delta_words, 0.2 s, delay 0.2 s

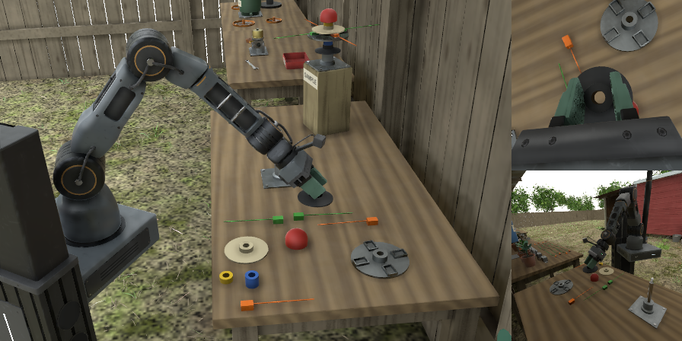R 129 702 1196, 69 71 -15, -19 -2 -98, 34. Base. Camera 848, -2 48 88, 100 4 0

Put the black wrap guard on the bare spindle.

R left 18 up 37 away 103 tipaway 1 ccw 15 tipright 1 close 34 B500500500
